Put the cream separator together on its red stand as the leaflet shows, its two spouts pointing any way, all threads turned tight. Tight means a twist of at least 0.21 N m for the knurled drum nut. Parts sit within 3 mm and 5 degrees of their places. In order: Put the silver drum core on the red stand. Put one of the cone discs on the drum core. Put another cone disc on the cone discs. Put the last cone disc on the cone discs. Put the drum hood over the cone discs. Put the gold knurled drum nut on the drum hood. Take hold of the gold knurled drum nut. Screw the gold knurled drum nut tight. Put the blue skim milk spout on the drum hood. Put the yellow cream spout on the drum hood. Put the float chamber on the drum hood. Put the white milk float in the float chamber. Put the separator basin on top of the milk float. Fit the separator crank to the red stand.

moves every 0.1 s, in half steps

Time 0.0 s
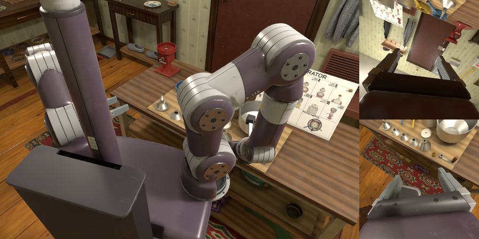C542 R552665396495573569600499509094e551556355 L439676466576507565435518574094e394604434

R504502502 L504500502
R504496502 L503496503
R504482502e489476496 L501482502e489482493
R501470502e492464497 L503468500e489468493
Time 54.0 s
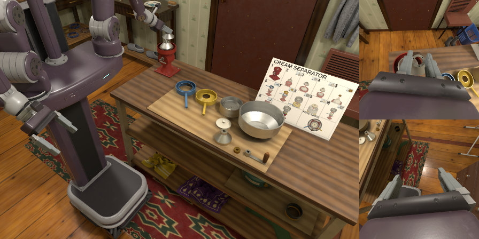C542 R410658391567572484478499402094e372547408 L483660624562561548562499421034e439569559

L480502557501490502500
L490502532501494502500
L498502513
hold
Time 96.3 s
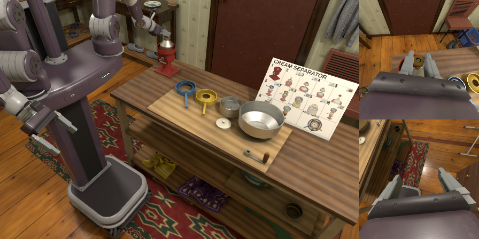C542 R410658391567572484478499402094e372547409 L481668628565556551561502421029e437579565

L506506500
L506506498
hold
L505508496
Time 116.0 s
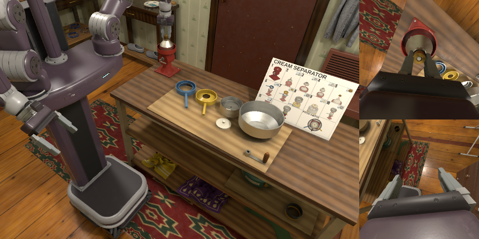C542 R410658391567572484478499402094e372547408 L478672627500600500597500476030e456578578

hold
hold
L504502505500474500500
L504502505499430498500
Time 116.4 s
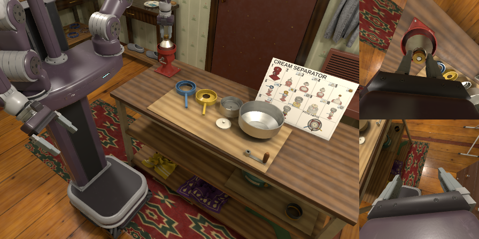C542 R410658391567572484478499402094e372547408 L478672627500600500599500483038e456578578

L503504503499398498500
L503504503497388500500
L503502503497386500500
L504502505500386500500
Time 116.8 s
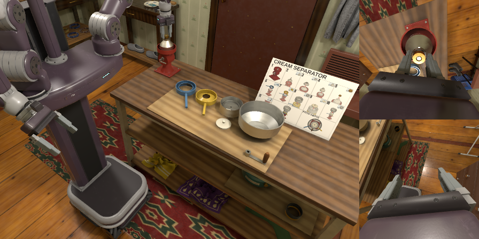C542 R410658391567572484478499402094e372547408 L478672627501600500582500557038e456578578

L503504503500386500500
L504504502497386500500
L503504503497384500500
L503504503497386500500
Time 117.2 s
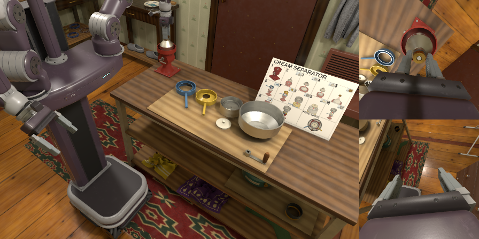C542 R410658391567572484478499402094e372547408 L478672627500600500513500599038e456578578

L503504503499386498500
L503502503499386498500
L503502503499384498500
L503504503497386500500
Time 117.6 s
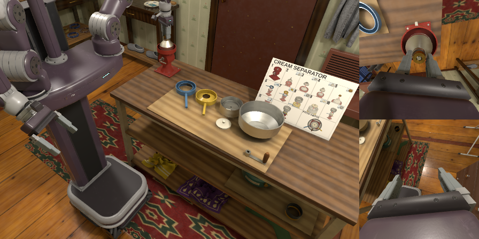C542 R410658391567572484478499402094e372547408 L478672627500600501435500576038e456577577

L504504505497386500500
L504504505497388500500
L503504503499388498500
L503504503500386500500
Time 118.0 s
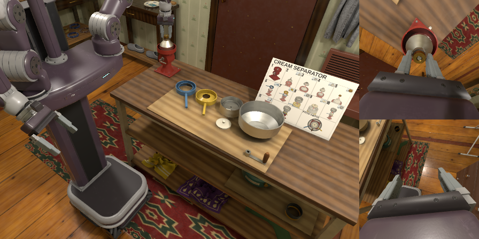C542 R410658391567572484478499402094e372547408 L478672627500600500400500503038e456578578

L503502503500384500500
L505502503499386498500
L503502503499386498500
L503504503499386498500
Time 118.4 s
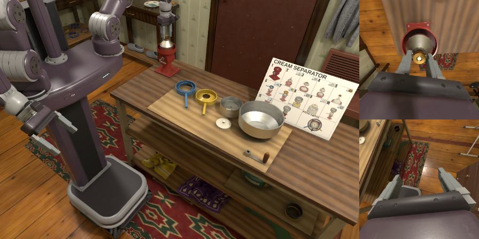C542 R410658391567572484478499402094e372547408 L478672627500600500431500428038e456578577

L503504503499386498500
L504504505499386498500
L504502505499388498500
L503502503499388498500
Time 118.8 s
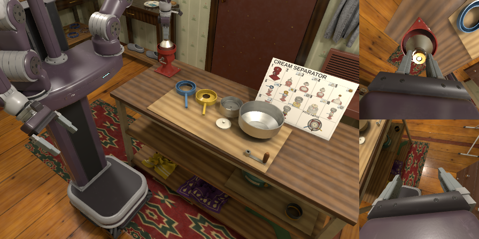C542 R410658391567572484478499402094e372547408 L478672627500600500507500400038e456578577

L503502503497386500500
L503504503497386500500
L504504505500410500500
L503504503500456500500
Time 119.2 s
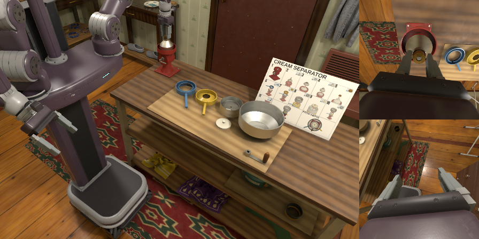C542 R410658391567572484478499402094e372547408 L478672627500600500575500434038e456578578

L503504503500488500500
L503504503
L504502505500502500462
hold
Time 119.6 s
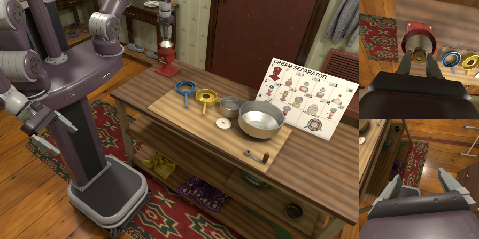C542 R410658391567572484478499402094e372547408 L478672627501600500578499438033e456578577

L503504503
hold
L503504503501524502500
L503504503501568502500
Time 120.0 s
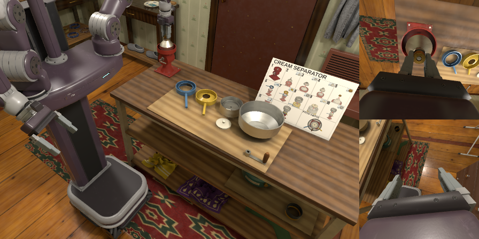C542 R410658391567572484478499402094e372547408 L478672627501600500574500433030e456578577

L503504503501602502500
L503504503501614502500
L503504503501614502500
L503504503501614502500
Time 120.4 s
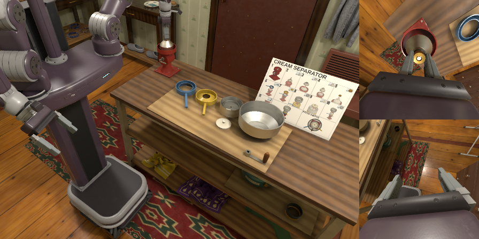C542 R410658391567572484478499402094e372547408 L478672627500600500505500400030e456578577

L504504505501614502500
L504504505501614502500
L504504505503614500500
L504504505503614500500
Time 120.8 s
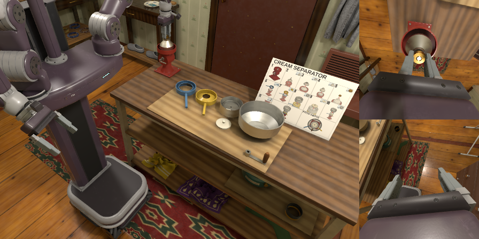C542 R410658391567572484478499402094e372547408 L478672627500600500430500429030e456578577

L504504505501614502500
L504504505501614502500
L504504505500614500500
L504504505500614500500
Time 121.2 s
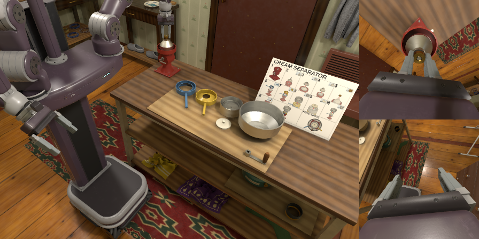C542 R410658391567572484478499402094e372547408 L478672627500600500400500505029e456578577

L504504505501614502500
L504504505503614500500
L504504505503614500500
L504504505501614502500
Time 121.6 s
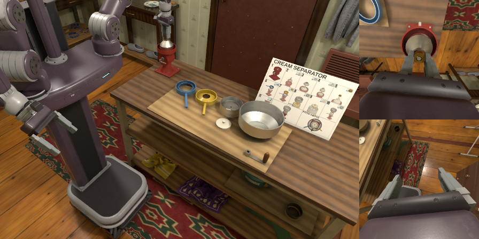C542 R410658391567572484478499402094e372547409 L478672627500600500436500577029e456578577

L504504505501614502500
L504504505503614500500
L504504505503614500500
L504504505504614502500
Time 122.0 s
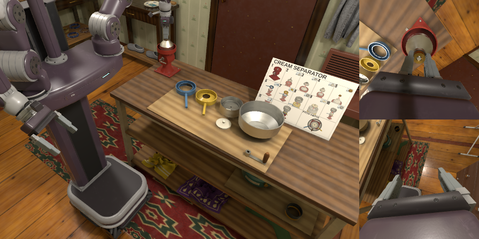C542 R410658391567572484478499402094e372547408 L478672627500600499514501599029e456578578

L504504505504614502500
L505504503503614500500
L505504503502614499500
L505504503502614499500
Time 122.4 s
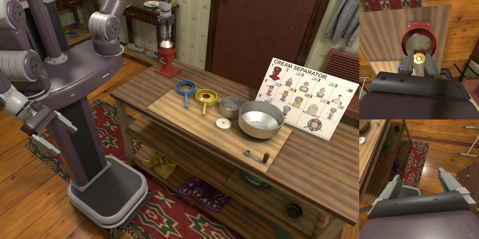C542 R410658391567572484478499402094e372547408 L478672627500600500576501565029e456578577

L505504503502616499500
L505504503502614499500
L505504503502588499500
L504504505502544499500
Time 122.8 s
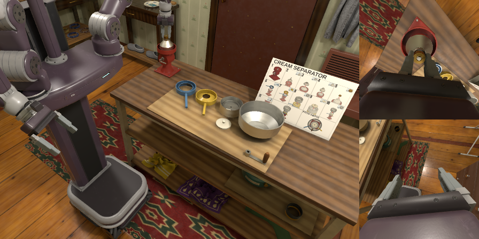C542 R410658391567572484478499402094e372547408 L478672627500600500598500483029e456578577

hold
hold
L504504502500500500510
L504504502500500500509
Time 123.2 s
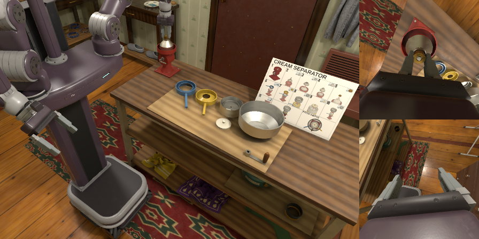C542 R410658391567572484478499402094e372547408 L478672627500600500597500477029e456578577

hold
hold
L504504505500492500500
L502504506499454498500
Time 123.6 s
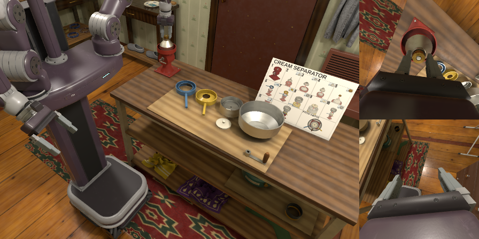C542 R410658391567572484478499402094e372547408 L479672627500600500598500479038e456578577

L503504503499412498500
L503504503497390500500
L503502503498386501500
L503502503500386500500
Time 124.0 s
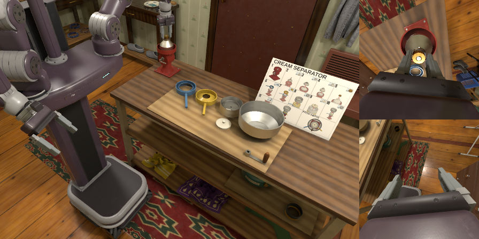C542 R410658391567572484478499402094e372547408 L478672627500600500587500549038e456578577

L503504503499386498500
L503504503499386498500
L504504505497386500500
L504504505497386500500
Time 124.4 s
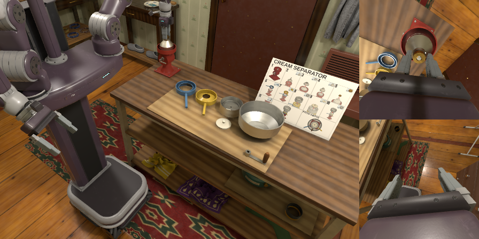C542 R410658391567572484478499402094e372547408 L478672627500600500523500597038e456578577

L503504503499386498500
L503504503499386498500
L503504503497386500500
L503502503497386500500
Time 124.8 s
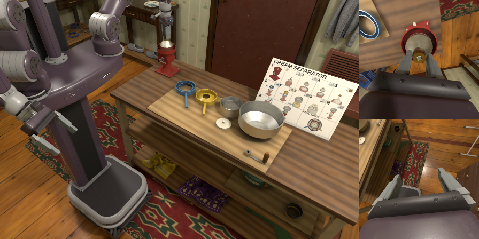C542 R410658391567572484478499402094e372547408 L478672627500600500443500582038e456578577

L503504503497386500500
L503504503500386500500
L503504503500386500500
L504504502499386498500
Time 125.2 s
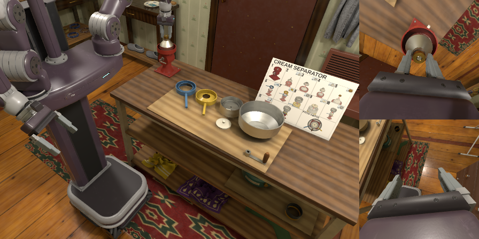C542 R410658391567572484478499402094e372547408 L478672627500600501403499523038e456578577

L504504505499386498500
L504504505499386498500
L503502503499388498500
L503502503499388498500
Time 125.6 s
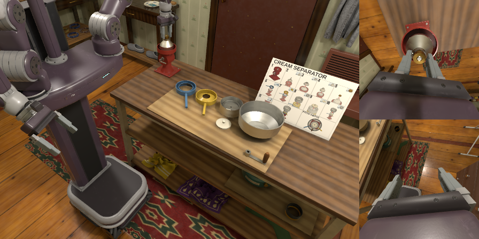C542 R410658391567572484478499402094e372547408 L478673627500600500424500436038e456578577

L503504503499386498500
L503504503499384498500
L503504503497386500500
L504504505497386500500
